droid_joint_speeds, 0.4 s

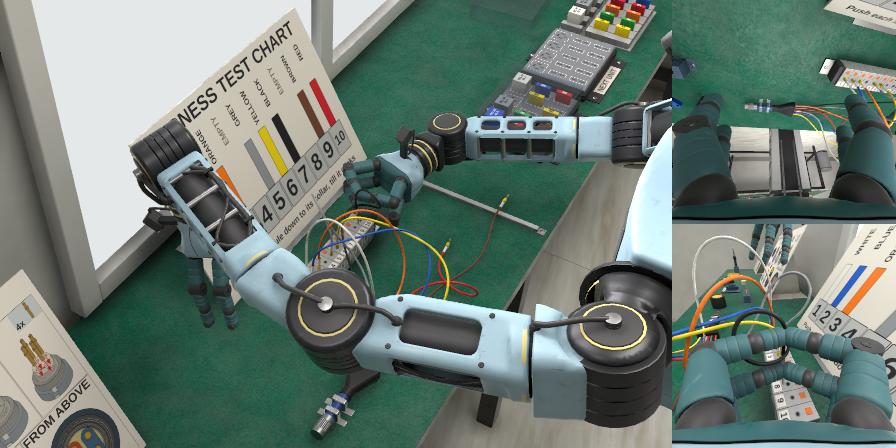R joints 26 34 -38 75 134 -55 -10, 539 -80 105, 25 97 -7, 97 -25 3, 0, tips 19 -4 109, 19 6 109, -19 5 108, -19 -6 109. L joints 79 19 -65 45 82 -110 127, 560 182 172, -30 -14 -94, 21 -97 8, 112, tips 19 66 131, 19 -66 131, -19 -66 131, -19 66 131. Torso joints 653. Base. Camera 16 854 1121, 36 -61 -70, -85 -52 1

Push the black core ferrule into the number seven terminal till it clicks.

[0.01, -0.15, 0.01, -0.13, 0.01, 0.02, -0.09, 1.00, 0.000, 0.003, -0.003, 0.000, -0.004, -0.008, 0.000, -0.005, -0.007, 0.000, 0.003, -0.005, 0.00, 0.00, 0.00, 0.00, 0.00, 0.00, 0.00, 0.00, 0.000, 0.000, 0.000, 0.000, 0.000, 0.000, 0.000, 0.000, 0.000, 0.000, 0.000, 0.000, 0.000, 0.000, 0.000, 0.000]
